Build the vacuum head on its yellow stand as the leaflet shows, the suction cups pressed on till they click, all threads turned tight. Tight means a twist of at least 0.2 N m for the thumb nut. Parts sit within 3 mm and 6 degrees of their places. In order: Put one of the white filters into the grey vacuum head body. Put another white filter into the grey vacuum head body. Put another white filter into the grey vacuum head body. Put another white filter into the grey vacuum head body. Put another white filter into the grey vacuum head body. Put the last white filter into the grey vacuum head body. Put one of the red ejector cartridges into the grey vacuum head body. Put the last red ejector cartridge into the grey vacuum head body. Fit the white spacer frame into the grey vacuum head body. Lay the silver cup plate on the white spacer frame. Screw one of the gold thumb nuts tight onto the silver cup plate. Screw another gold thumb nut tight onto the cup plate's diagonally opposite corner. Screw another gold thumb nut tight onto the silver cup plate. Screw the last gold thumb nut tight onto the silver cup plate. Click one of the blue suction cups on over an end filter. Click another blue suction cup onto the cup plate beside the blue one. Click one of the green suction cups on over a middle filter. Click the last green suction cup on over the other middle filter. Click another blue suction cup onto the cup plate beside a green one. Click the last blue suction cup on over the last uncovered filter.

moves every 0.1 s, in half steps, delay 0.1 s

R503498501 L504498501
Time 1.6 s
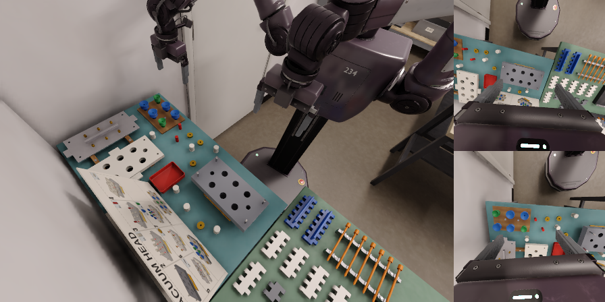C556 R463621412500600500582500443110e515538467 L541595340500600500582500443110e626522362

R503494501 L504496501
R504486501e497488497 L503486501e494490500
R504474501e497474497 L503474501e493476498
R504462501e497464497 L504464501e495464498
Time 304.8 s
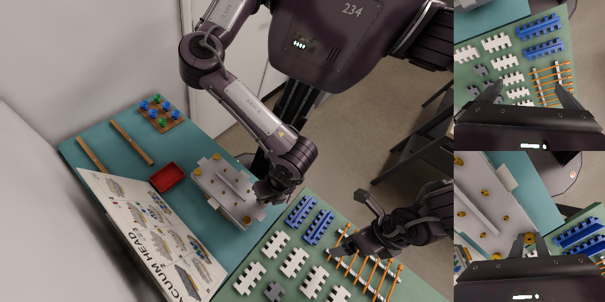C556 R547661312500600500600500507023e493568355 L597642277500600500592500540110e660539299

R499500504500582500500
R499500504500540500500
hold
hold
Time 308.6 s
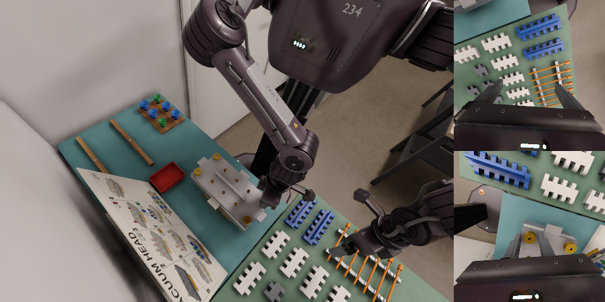C556 R547661312500600500471500404035e499548349 L597642277500600500592500540110e660539299

R499498503500402500500
R499500503500438500500e509496495
hold
hold
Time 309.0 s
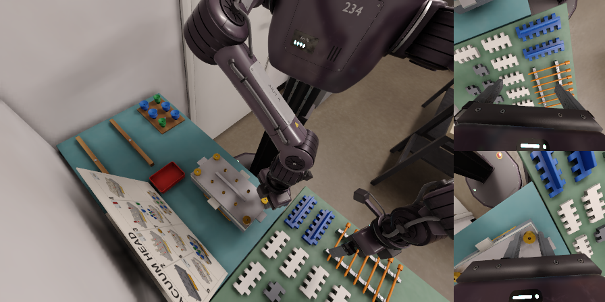C556 R547661312500600500536500407035e500546349 L597642277500600500592500540110e660539299

R499498503500500500482
hold
R499498504
hold
hold
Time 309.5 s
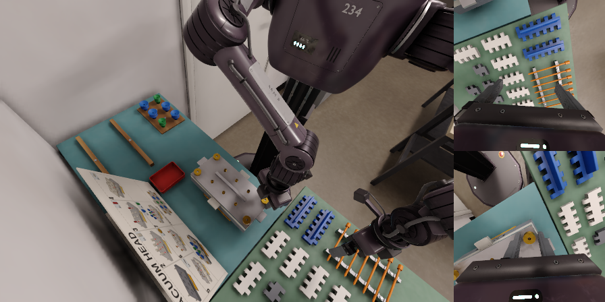C556 R548661312500600500538500407035e500547349 L597642277500600500592500540110e660539299

hold
R499498503500506500500
R499498503500528500500
R499498503500554500492
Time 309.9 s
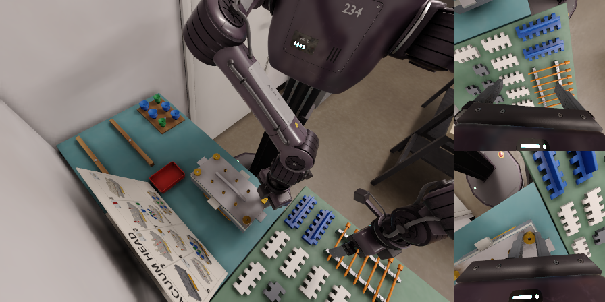C556 R548661312500600500536500407023e500547349 L597642277500600500592500540110e660539299

R499498503500580500500
R499498503500598500500
R499498504500604500500
R499498504500606500500
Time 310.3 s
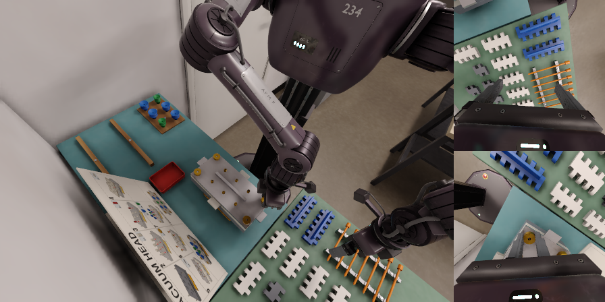C556 R548661312500600500480500402023e497552350 L597642277500600500592500540110e660539299

R499498504500608500500
R499498504500608500500
R499498504500606500500
R499498504500606500500
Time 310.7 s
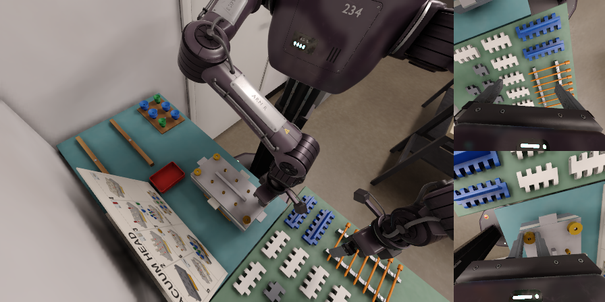C556 R548661312500600500415500448023e494561353 L597642277500600500592500540110e660539299

R499498504500606500500
R499500504500606500500e501512504
R499500504500606500500e504500499
R499500504500608500500e502500499
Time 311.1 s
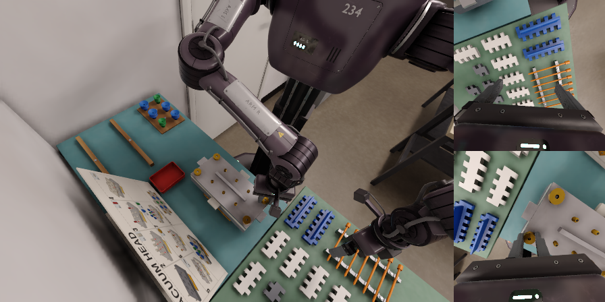C556 R547661312500600500403500525023e493566355 L597642277500600500592500540110e660539299

R499500504500608500500e502500499
R499500504500602500500e504500499
R499500504500584500500
R499500504500564500500e502498499
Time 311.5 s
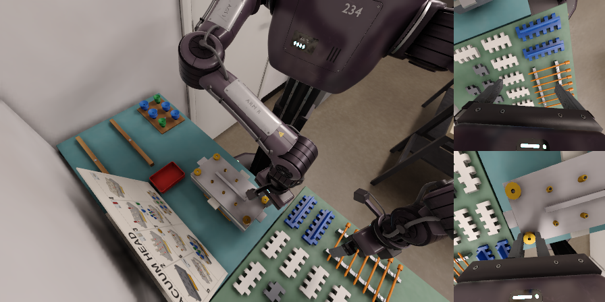C556 R547661312500600500451500587023e493566355 L597642277500600500592500540110e660539299

R499500504500554500500
R501500504500554500500e501504502
R501498504500554500500e505494496
R501498504500552500500
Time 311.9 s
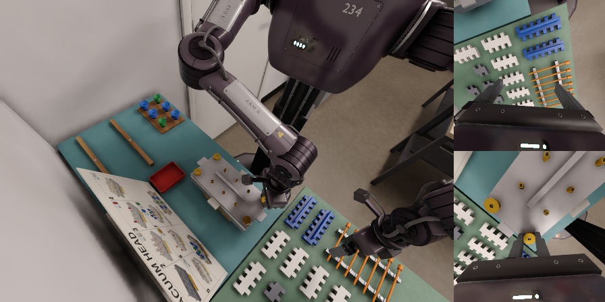C556 R547661312500600500495500600023e493567355 L597642277500600500592500540110e660539299

R501498504500552500500
R501498504500550500500e504502499
R501498504500532500500
R499498504500512500500
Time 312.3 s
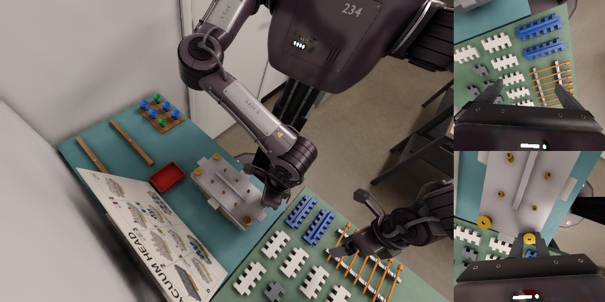C556 R547661312500600500533500594023e493567355 L597642277500600500592500540110e660539299

hold
R499498503500500500500
hold
hold
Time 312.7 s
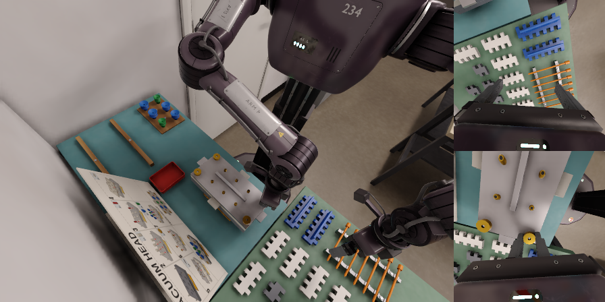C556 R547661312500600500537500593023e493566355 L597642277500600500592500540110e660539299

hold
hold
R499498503500524500500e505496496
R499498504500548500500e503492497
R499498503500546500500
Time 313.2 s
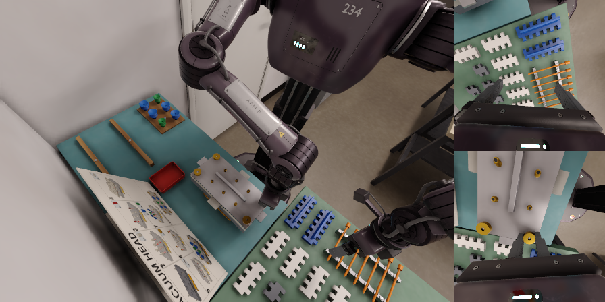C556 R547661312500600500547500588023e493566354 L597642277500600500592500540110e660539299

R499498503500532500500
R499498503500518500500
hold
hold
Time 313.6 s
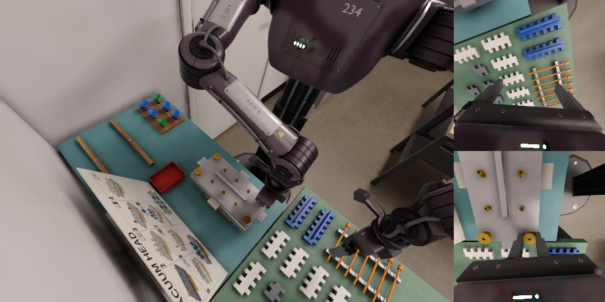C556 R547661312500600500562500578024e493566355 L597642277500600500592500540110e660539299

R499498503498528501500
R499498503498552501500e503496497
R499498503500548500500
R501498502500532500500
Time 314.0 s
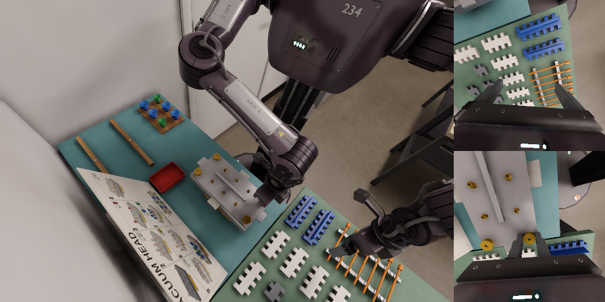C556 R547661312500600500578500562025e493566355 L597642277500600500592500540110e660539299

hold
hold
hold
R499498503500502500511
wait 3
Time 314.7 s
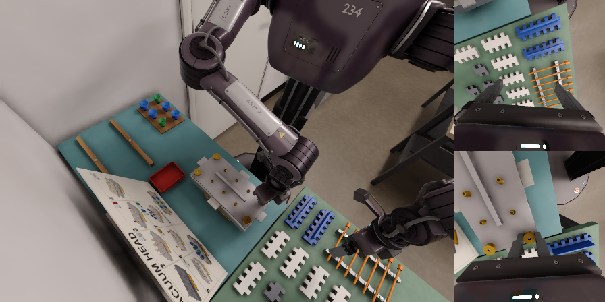C556 R547661312500600500584500554025e493567355 L597642277500600500592500540110e660539299

hold
hold
R499492504
R499480504e497480497
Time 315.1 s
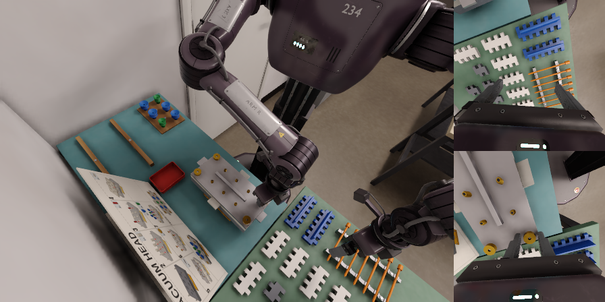C556 R547661312500600500584500554036e493567355 L597642277500600500592500540110e660539299

R492466513499500498516e484460497
R476456532e465446504
R455464552500500500500e444462522
R441486572e430484540
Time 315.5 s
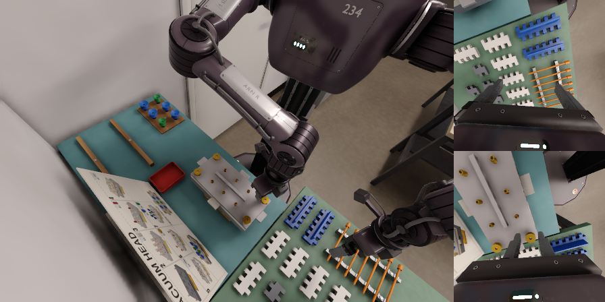C556 R542653318500600500584500554036e485557357 L598642277500600500592500540110e660539299

R432502582e427492550
R431508585
R432508582
R432508582
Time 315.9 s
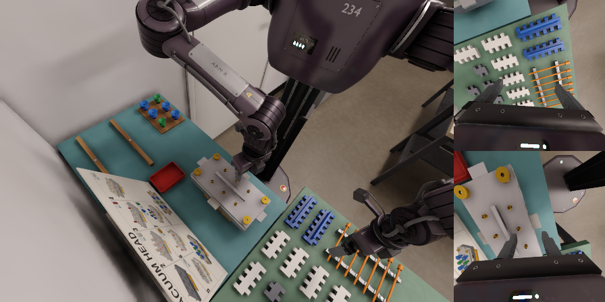C556 R529654334500600500584500554052e472556366 L597642277500600500592500540110e660539299

R433508584
R433508584
R431508585
R430508583
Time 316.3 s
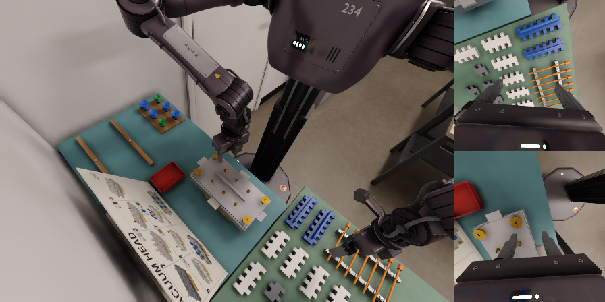C556 R514656351500600500584500554052e458556384 L597642277500600500592500540110e660539299

R430508583
R430508583
R430508583
R432508582
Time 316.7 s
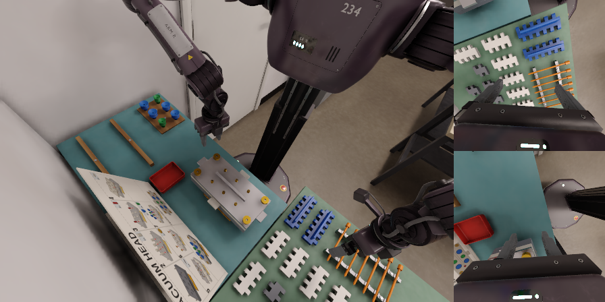C556 R499658369500600500584500554052e449554409 L597642277500600500592500540110e660539299

R433508584
R432508582
R432506582
R433508584
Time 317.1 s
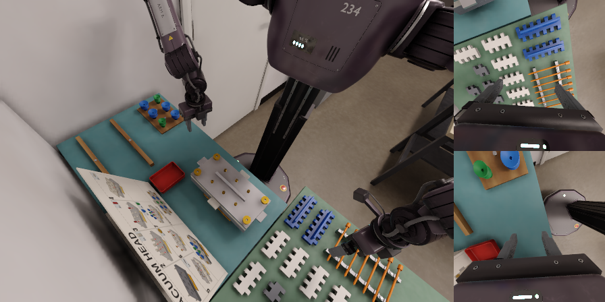C556 R483659387500600500584500554052e450551439 L597642277500600500592500540110e660539299

R432508582
R432508582
R435508579
R441510572e547494560
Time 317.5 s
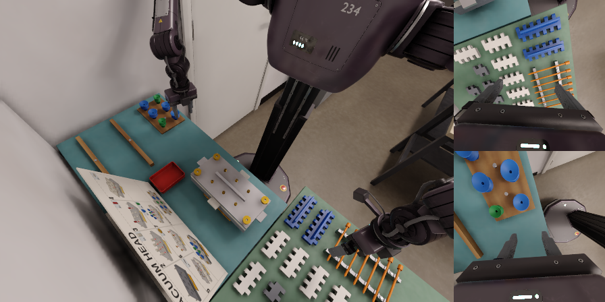C556 R468661405500600500584500554052e461548464 L597642277500600500592500540110e660539299

R453516557e531500538
R467528538e505498507
R482530521e485494488
R495524508e483496483
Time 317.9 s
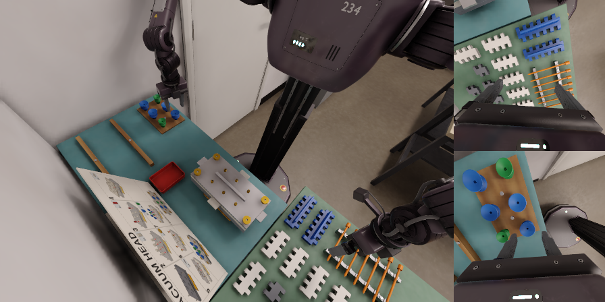C556 R459667416500600500584500554052e467547471 L597642277500600500592500540110e659539299

R501514502e487500488
Re494500494
hold
hold
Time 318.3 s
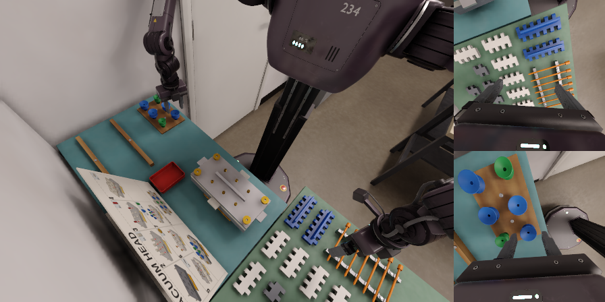C556 R458669416500600500584500554052e466547470 L597642277500600500592500540110e660539299

hold
hold
hold
R504500499
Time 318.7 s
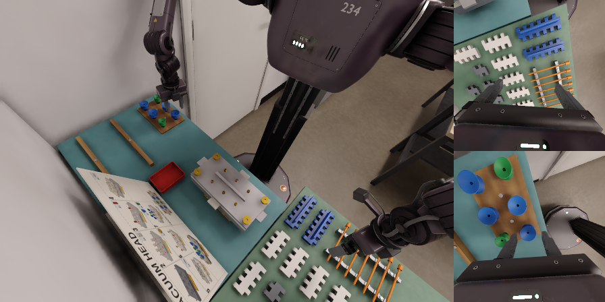C556 R458669416500600500584500554052e466547470 L597642277500600500592500540110e660539299

hold
hold
hold
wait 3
R499508498e500514500 Le501512502
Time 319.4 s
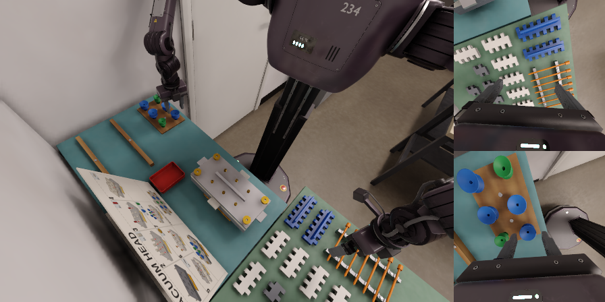C556 R459669416500600500584500554052e466547469 L597642277500600500592500540110e660539299

R497518497e490516491
R498526501e482508479
R500532500
R503528501
